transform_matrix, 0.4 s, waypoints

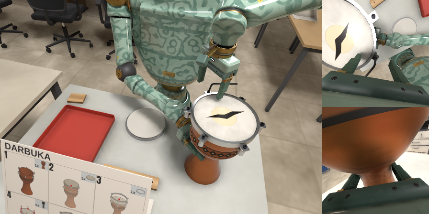R 482 224 129, 63 77 -11, 77 -63 0, 82. L 390 170 333, -1 0 -100, -71 -71 0, 80. Base. Camera 894 113 732, -68 -13 -72, -24 97 5
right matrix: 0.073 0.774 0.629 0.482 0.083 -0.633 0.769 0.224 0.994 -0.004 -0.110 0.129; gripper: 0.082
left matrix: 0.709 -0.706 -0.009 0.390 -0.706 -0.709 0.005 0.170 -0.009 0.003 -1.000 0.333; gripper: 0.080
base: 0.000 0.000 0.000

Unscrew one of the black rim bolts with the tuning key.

right matrix: 0.065 0.772 0.632 0.482 0.078 -0.635 0.768 0.225 0.995 -0.001 -0.101 0.129; gripper: 0.072
left matrix: 0.589 -0.808 -0.009 0.351 -0.808 -0.589 0.006 0.201 -0.010 0.004 -1.000 0.333
